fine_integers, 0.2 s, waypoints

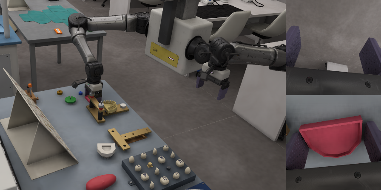R 451 -128 14, 0 1 -100, -13 -99 -1, 90. L 333 474 346, 0 0 -100, 0 -100 0, 94. Base. Camera 1318 1039 948, -63 -58 -52, -73 67 13
45120,-12847,1355,-31281,2011,-66,8960,33293,47397,34602,31413,6,-3,9400,0,0,0

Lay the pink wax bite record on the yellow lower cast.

45135,-12849,1410,-31274,2150,-80,8160,33285,47398,34601,31412,7,-10,9400,-13,-29,6
